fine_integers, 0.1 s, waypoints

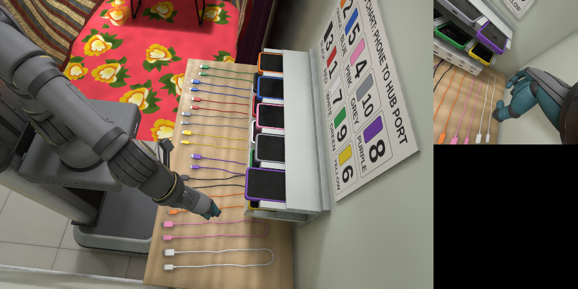R 427 -176 232, 0 3 -100, 95 -31 -1, 20, tips 14 16 91, 14 61 92, 5 37 63. Base. Camera 459 -325 832, -1 46 -89, 99 10 4
42736,-17613,23229,-25264,-18322,-269,2007,1399,1624,9069,1393,6097,9152,528,3684,6281,0,0,0

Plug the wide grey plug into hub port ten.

44267,-12027,16620,-25697,-17631,-574,1718,1375,1716,8998,1373,5808,9148,530,3684,6271,85,29,1
